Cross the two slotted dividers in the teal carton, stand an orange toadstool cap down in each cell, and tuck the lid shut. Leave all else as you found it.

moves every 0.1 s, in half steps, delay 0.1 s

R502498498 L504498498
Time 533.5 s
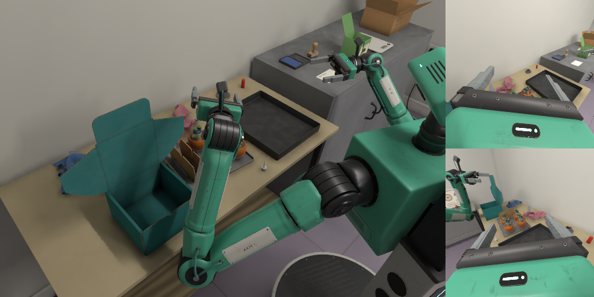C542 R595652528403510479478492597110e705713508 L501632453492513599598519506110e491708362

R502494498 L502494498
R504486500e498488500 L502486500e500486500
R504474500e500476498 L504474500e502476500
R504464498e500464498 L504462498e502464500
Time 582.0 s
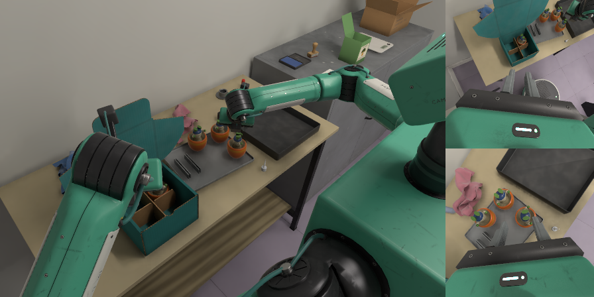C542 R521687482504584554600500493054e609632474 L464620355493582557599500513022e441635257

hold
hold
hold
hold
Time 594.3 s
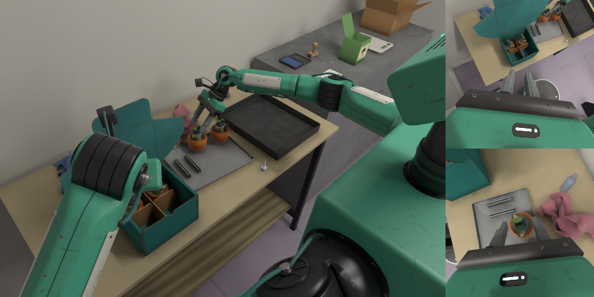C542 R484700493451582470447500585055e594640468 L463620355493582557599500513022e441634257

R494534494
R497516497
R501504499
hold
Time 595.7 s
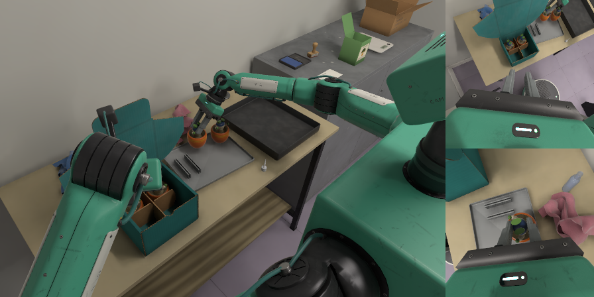C542 R483697491451582470447500585031e594638469 L463620355493582557599500513022e441634257

R506434441500494500500
R507448414500492500500
R509458401500492500500
R508458400499492501500
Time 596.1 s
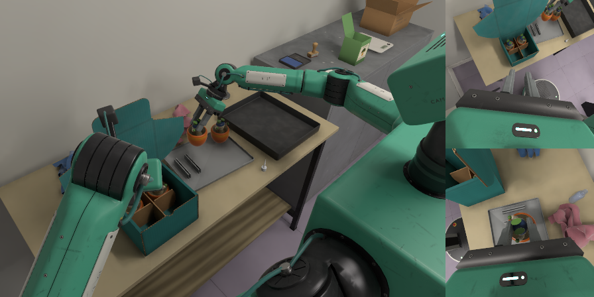C542 R484685475453582468444500583031e601634472 L463620355493582557599500513022e441634257

R508458400499492501500e510482507
R508456400499492499500e503476506
R509456401499492499500
R508458400499492501500
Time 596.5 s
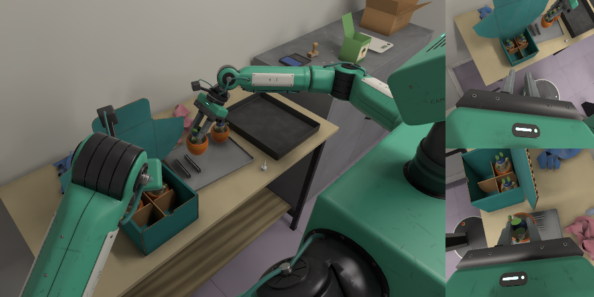C542 R485676453455582465439500579031e604629474 L463620355493582557599500513022e441635257

R503462398499492501500
R500466398500492500500
R493474397500492500500
R485482397500490500500
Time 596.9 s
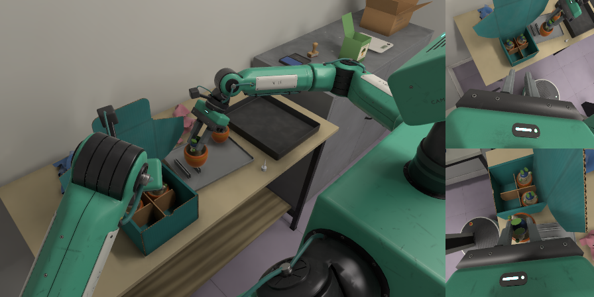C542 R484669431456582463435500576031e599626473 L463620355493582557599500513022e441635257

R476490397499492499500
R471498399500492500500
R465508402499492501500e431500473
R462512411499492501500e429502469
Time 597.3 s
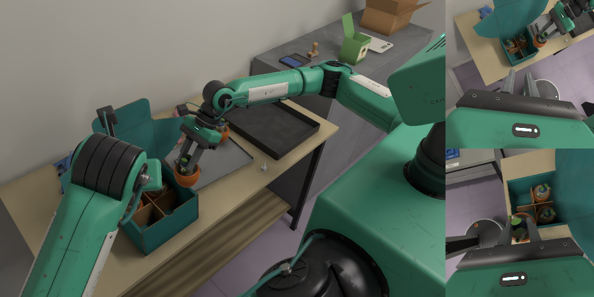C542 R478669409459582460430500571031e586626469 L463620355493582557599500513022e441635257

R478508446e456506479
R496502482
hold
hold
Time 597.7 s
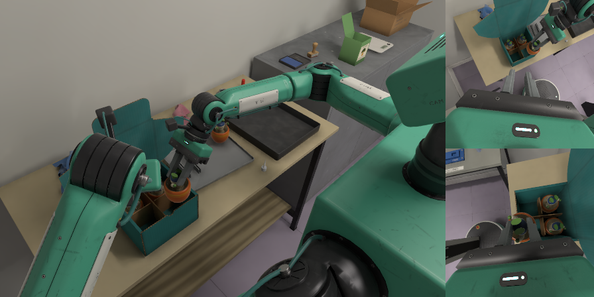C542 R474671402460582459428500570031e580626466 L463620355493582557599500513022e441635258

R503496500
hold
R494506508
R483520525500504500500
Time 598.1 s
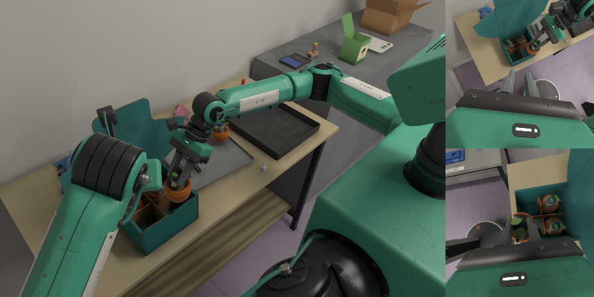C542 R474671403460582459428500570031e580626466 L463620355493582557599500513022e441635257

R477534534
R480542531501504501500
R489550520
R499558507
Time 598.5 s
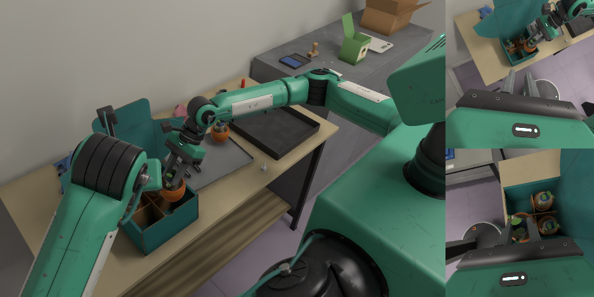C542 R469681409459582460430500572031e579632464 L463620355493582557599500513022e441635257

R503560503
R504562501
R503562500
R503560500
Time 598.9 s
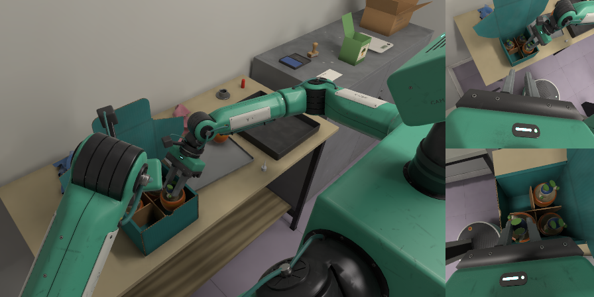C542 R469695409459582460430500572031e579639462 L463620355493582557599500513022e441635257

R503550500
R503536500
R504524499
R503520500
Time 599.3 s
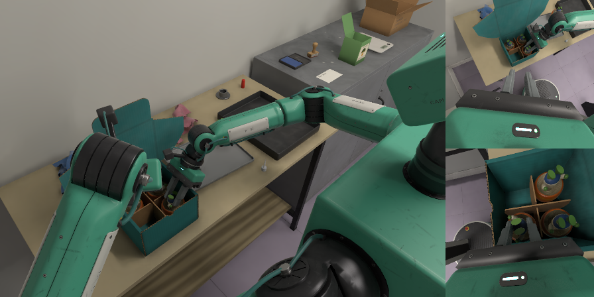C542 R469704409459582460430500572031e579644461 L463620355493582557599500513022e441635257

R503514500
hold
R504508501501500499510
R503508500501500499508
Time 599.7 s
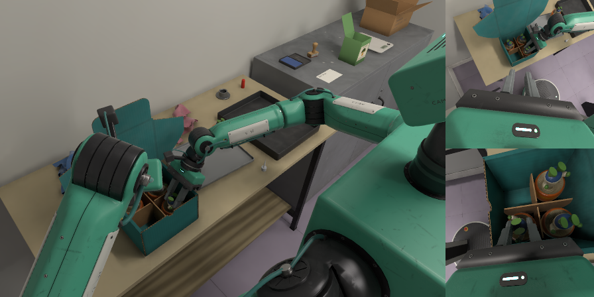C542 R469705409458582460430500572039e579645460 L463620355492582557599500513022e441635257

hold
R503496500
hold
hold
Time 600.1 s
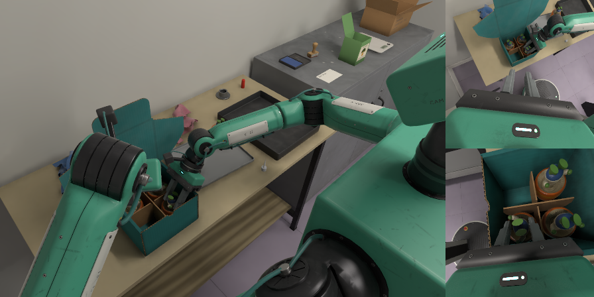C542 R469706409459582460430500572039e579645460 L463620355493582557599500513022e441635257

hold
hold
hold
hold
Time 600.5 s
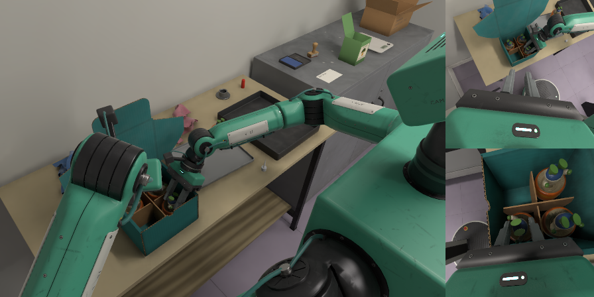C542 R469706409459582460430500572039e579645460 L463620355493582557599500513022e441635257

hold
hold
hold
hold
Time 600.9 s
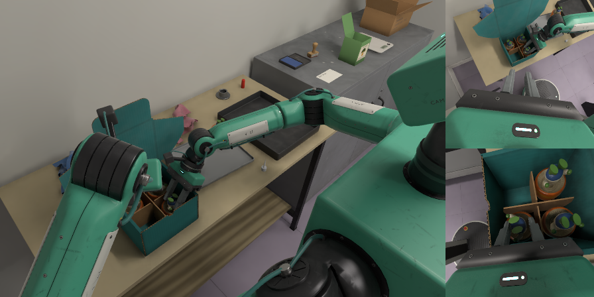C542 R469706409459582460430500572039e579645460 L463620355493582557599500513022e441635257

hold
hold
hold
hold
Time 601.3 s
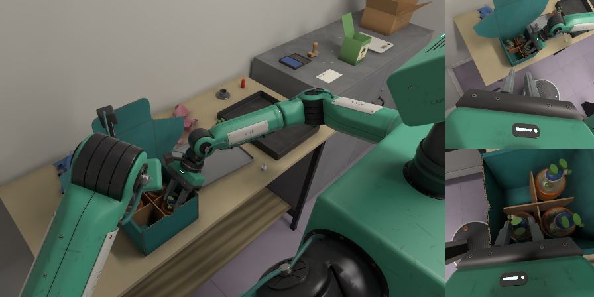C542 R469706409459582460430500572039e579645460 L463620355493582557599500513022e441635257

hold
hold
hold
hold
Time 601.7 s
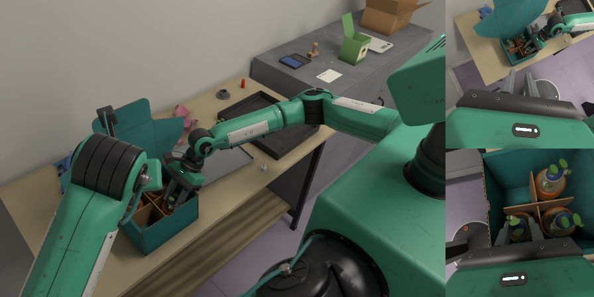C542 R469706409459582460430500572039e579645460 L463620355493582557599500513022e441635257

hold
hold
hold
hold
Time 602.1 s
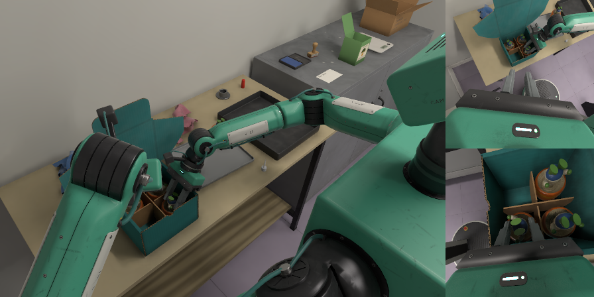C542 R469706409459582460430500572039e579645460 L463620355493582557599500513022e441635257

hold
hold
hold
R503498500500500500481
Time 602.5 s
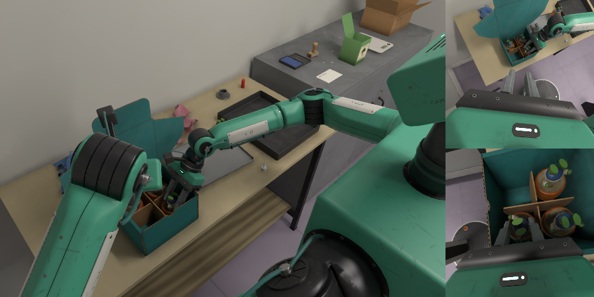C542 R469706409459582460430500572039e579645460 L463620355493582557599500513022e441635257

hold
hold
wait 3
R503498500500500500510
R503498500500500500508
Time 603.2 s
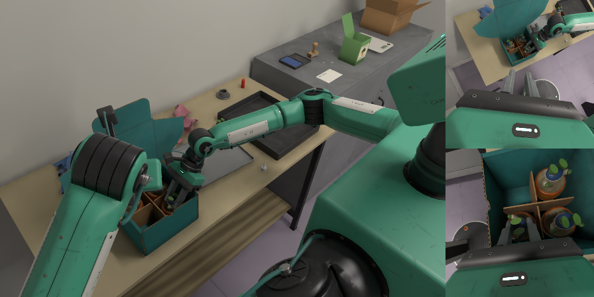C542 R469706409459582460430500572031e579645460 L463620355493582557599500513022e441635257

hold
hold
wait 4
R504498499
hold
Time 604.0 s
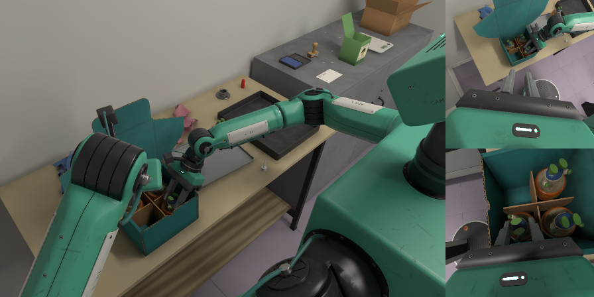C542 R469706409459582460430500572039e579645460 L463620355493582557599500513022e441635257

hold
R503492500
R504486501
R508474506
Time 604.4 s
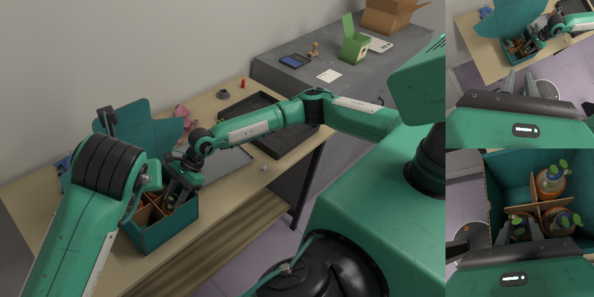C542 R469705409459582460430500572039e579644461 L463620355493582557599500513022e441635257

R513464510
R513448507
R513434507
R527422516
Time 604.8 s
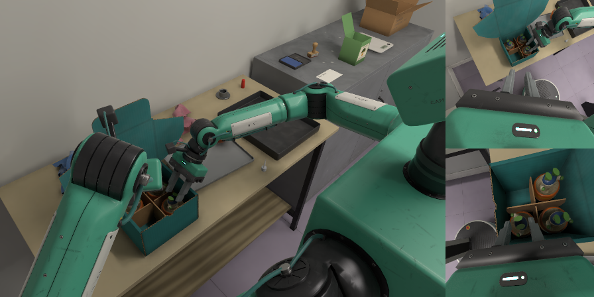C542 R471694411459582461430500572039e582639464 L463620355493582557599500513022e441635257

R545416526500502500503
R559414534e554452534
R566416538500502500500e561454533
R566424544500504500500e565462529
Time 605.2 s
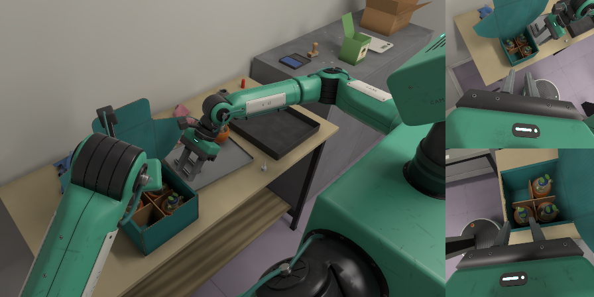C542 R483676418458582462432499573042e594629471 L463620355493582557599500513022e441635257

R565430554500502500503e571466526
R561444570499502499500e571476520
R556462582499502499500e572484516
R546486595500504500500
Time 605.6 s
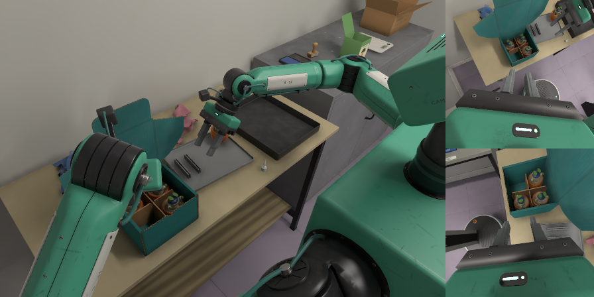C542 R495664433457582462434500575045e610623476 L463620355493582557599500513022e441634257

R535504603500504500503
R526518603
R521526603500502500500
R518530603
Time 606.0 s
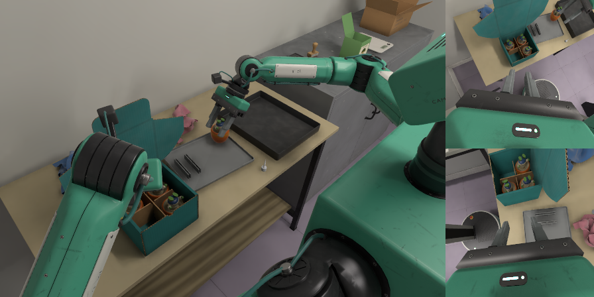C542 R501668455456582463435500576048e619625476 L463620355493582557599500513022e441634257

R518530603500504500503
R519530602
R519530602
R517530602501504501500
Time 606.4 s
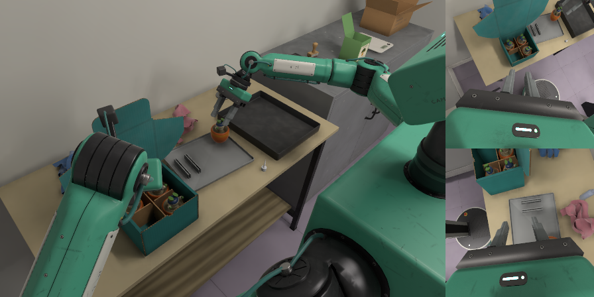C542 R505675478456582463436500577051e620628476 L464620355493582557599500513022e441634257

R517528602
R518530603
R517532599500504500503
R510540578
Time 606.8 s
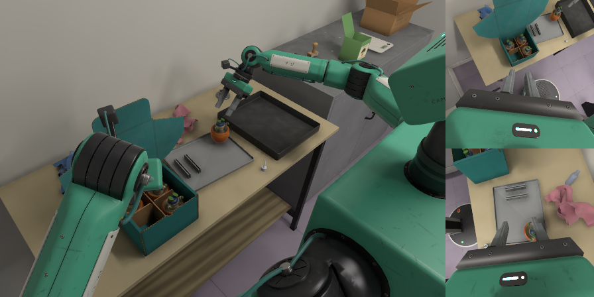C542 R508682501455582464438500579054e615631475 L464620355492582557599500513022e441634257

R503544554
R500528525503502500500
R501508507
hold
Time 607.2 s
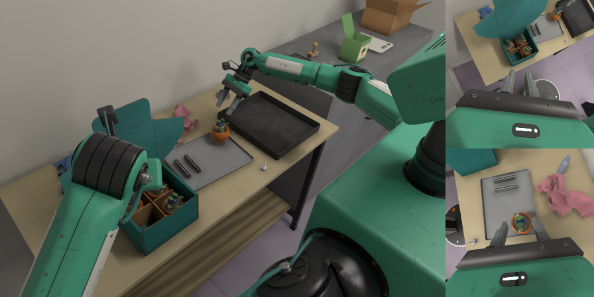C542 R509688508454582465439500579054e610633474 L463620355493582557599500513022e441634257

R503498497
hold
hold
hold
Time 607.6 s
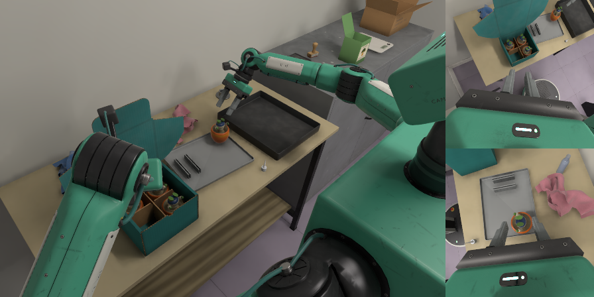C542 R509688508454582465439500579054e611633474 L463620355493582557599500513022e441634257

hold
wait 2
R497522494
R493546490
R490558487
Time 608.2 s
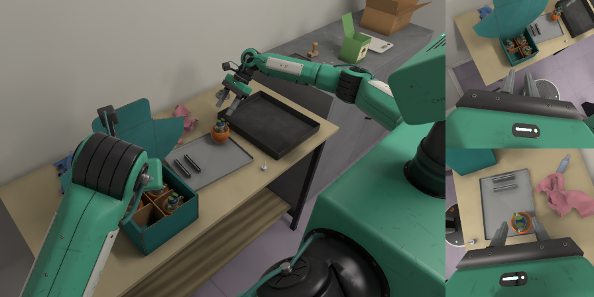C542 R508692507454582465439500579054e609636473 L464620355492582557599500513022e441634257

R490554490
R493546490
R496534493
R497518494
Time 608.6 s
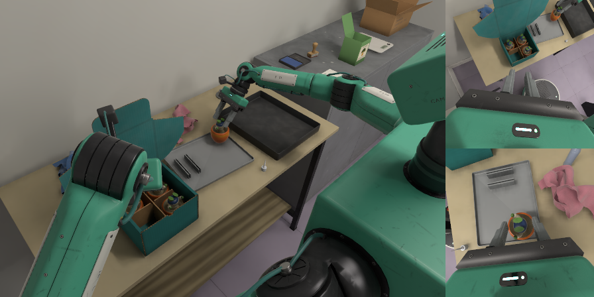C542 R506703506454582465439500579054e606641471 L463620355493582557599500513022e441634257

hold
hold
R503498500500500500466
hold
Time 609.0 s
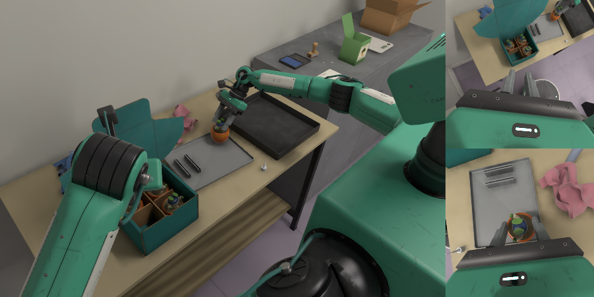C542 R505705505454582465439500579054e606641471 L463620355493582557599500513022e441634257

hold
hold
hold
hold
R503478497
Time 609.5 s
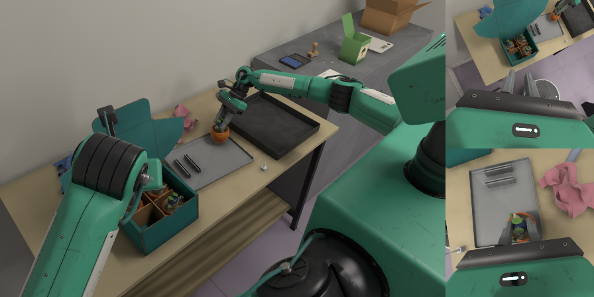C542 R505705505454582465439500579030e605641471 L463620355493582557599500513022e441634257

R501456496e503474508
R499436487
R494430469500498500500
R485442439500496500500
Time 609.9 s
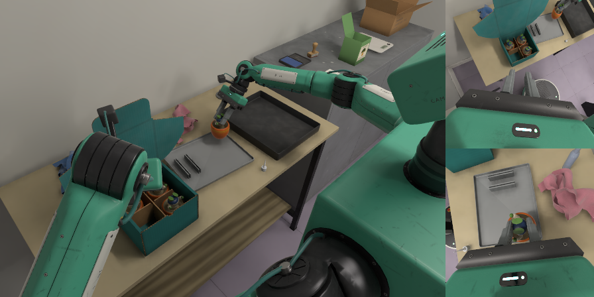C542 R505695504454582466439500579030e609635474 L463620355493582557599500513022e441634257

R475458415499494501500
R472468404497492500500
R472468401499492499500
R471468399500492500500
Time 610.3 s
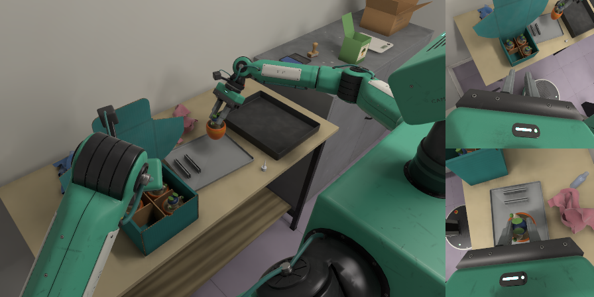C542 R499686485456582463436500577030e611632474 L463620355493582557599500513022e441634257

R471468399500494500500
R472468401499494501500
R472470401499492501500
R474470402500492500500
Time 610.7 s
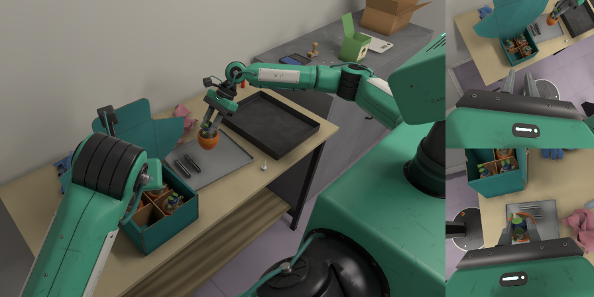C542 R492680464458582461432500573030e608631474 L463620355493582557599500513022e441634257

R472470404500494500500
R472468401500494500500e458484494
R472470401500492500500e456480493
R472470401500492500500e449486488
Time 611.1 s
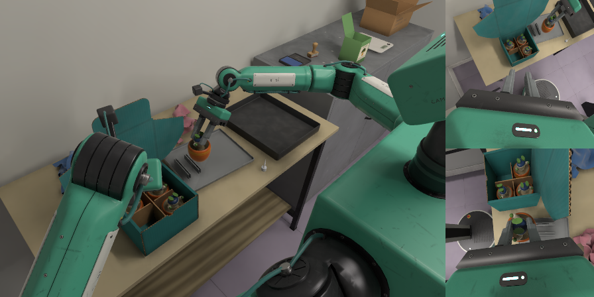C542 R486673442460582459428500570030e599627473 L463620355493582557599500513022e441635257

R471472402499492501500e445494484
R468476402499494501500e442494481
R465482402500494500500e434494476
R461490404500492500500e428496470
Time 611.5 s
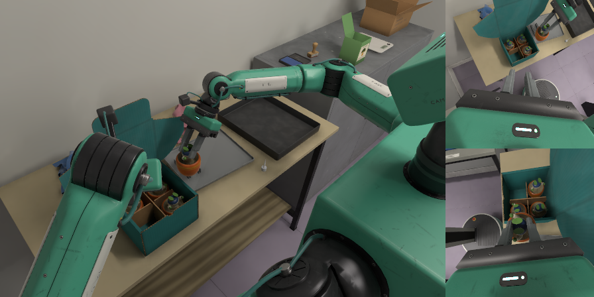C542 R478668421462582457425500566030e587625469 L463620355493582557599500513022e441634257

R457496405499492501500e427498466
R454502408499494501500
R452506409500494500500
R449510412500494500500
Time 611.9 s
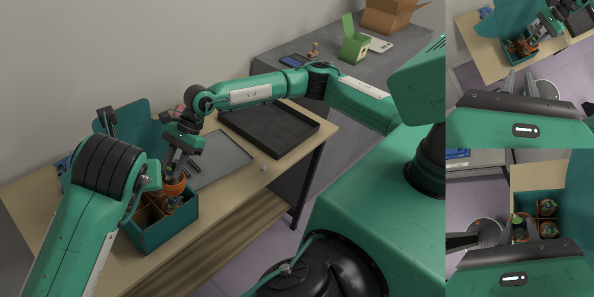C542 R468668400465582455421500561030e571625461 L463620355493582557599500513022e441635258

R452512418501494501500
R472508449
R493500484
R504496501499500501500
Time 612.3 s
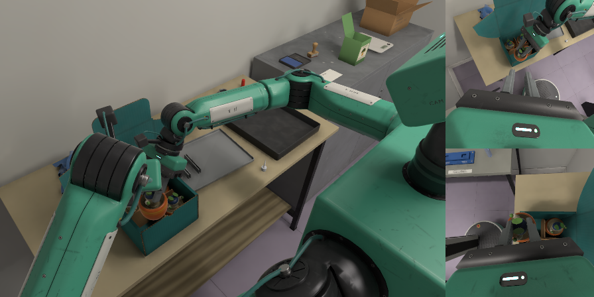C542 R459671386467582454419500559030e561625454 L463621354493582557599500513022e441635258

hold
R501500501
R484512510
R469526520
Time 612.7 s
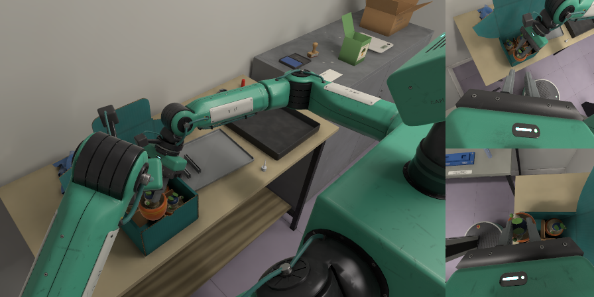C542 R459671387466582454419500559030e561626453 L463620355493582557599500513022e441635258

R467538524
R474544520499500501500
R489552511
R500558503
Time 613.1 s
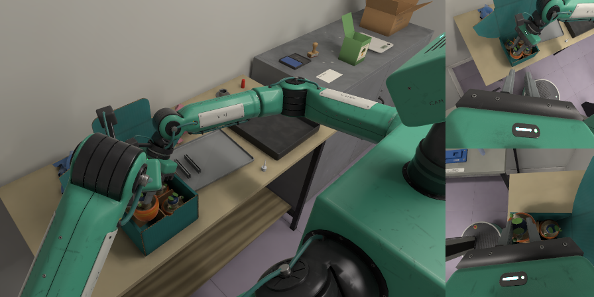C542 R452680391467582453419501558030e558633449 L463620355493582557599500513022e441635258

R503562500
R503562500
R504560499
R503556500
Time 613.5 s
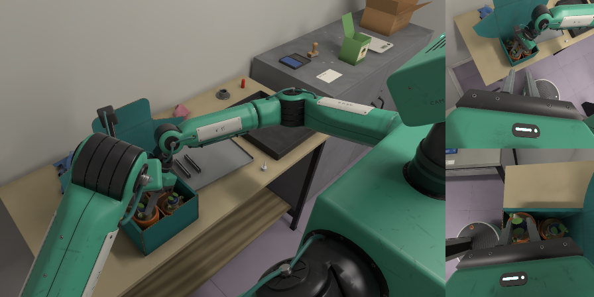C542 R452694391467582453419500558030e558640447 L463620355493582557599500513022e441635258

R503544500
R503530500
R503522500
R503518500
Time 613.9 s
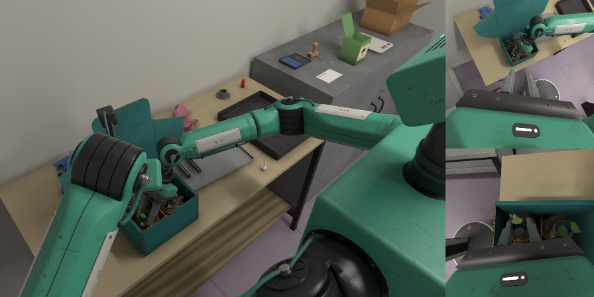C542 R452704391466582453419500558030e558645445 L463620355493582557599500513022e441635258

hold
R503508500500500500510
R503508500501500499509
hold
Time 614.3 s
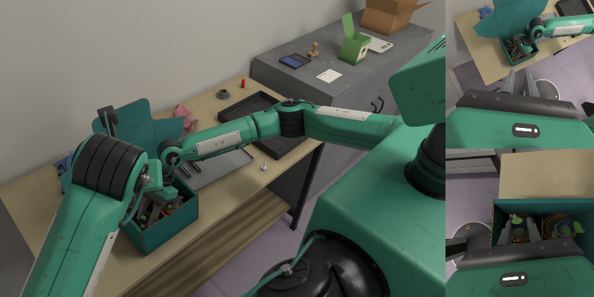C542 R452706391466582453419500558039e558646444 L463620355493582557599500513022e441635258

hold
hold
hold
hold
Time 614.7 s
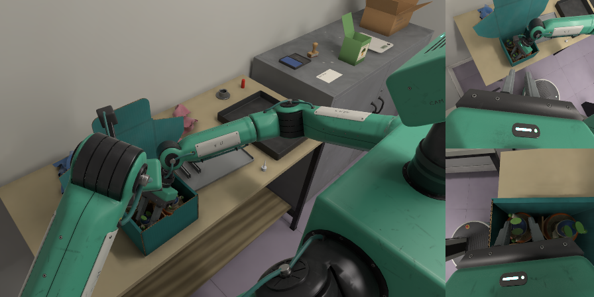C542 R452706391467582453419500558039e558645444 L463620355493582557599500513022e441635258

hold
R503492500
R503484500
R508474506
R511464511
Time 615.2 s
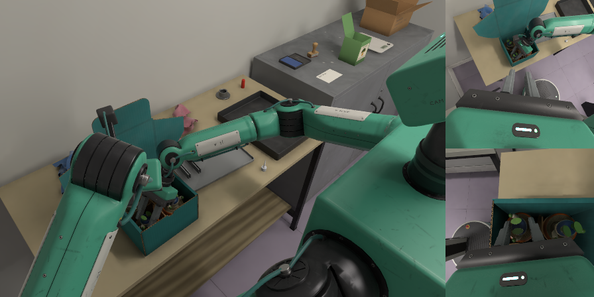C542 R452704391467582453419500558039e559644446 L463620355493582557599500513022e441635258

R511448511
R511434511 L499500504500502500500
R523426528500502500500 L470516521499514501500
R534424551501504499497 L440532542497528503500
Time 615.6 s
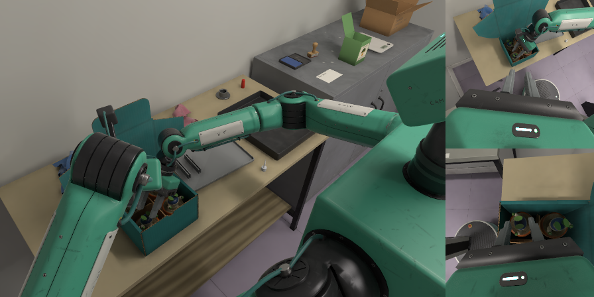C542 R454692394466582454419500559039e562637451 L462621356494582557599500511022e441636258

R544430567501506499500 L428538555497534503500
R549434575501506499500 L425540555497536503500
R553438577503506497500 L426538553497536503500
R552436575503506497496 L426538551497534503503
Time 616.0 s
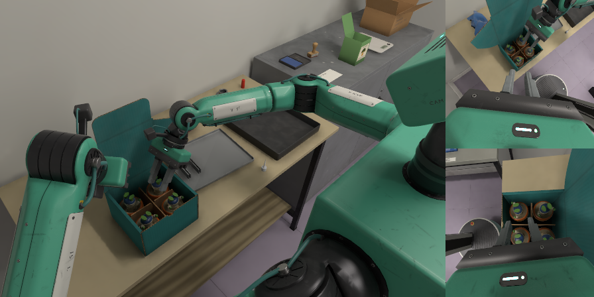C542 R463677409465583456422500562036e574628462 L446630367508583555599501485022e441643267

R551438577501506499500 L425538549497534503500
R546438581501506499500 L423538551499534504500
R536442588503506497500e539464523 L423538553499534504500
R526448592503506497496e531462517 L425538552497534503500
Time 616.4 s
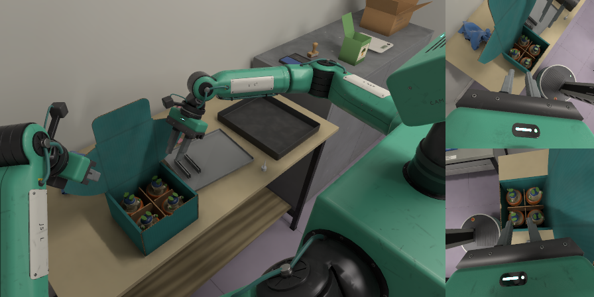C542 R473664427464584460425500566032e585621469 L429639379520585549591502460025e439646281

R512456598503506497500e517472509 L425538552497534503500e488488579
R502460602503508497500 L425538552499534504500e487472578
R490466603504508499500 L423538551499534504500e488462585
R483476596504506499500 L429534545499532504500e492464595
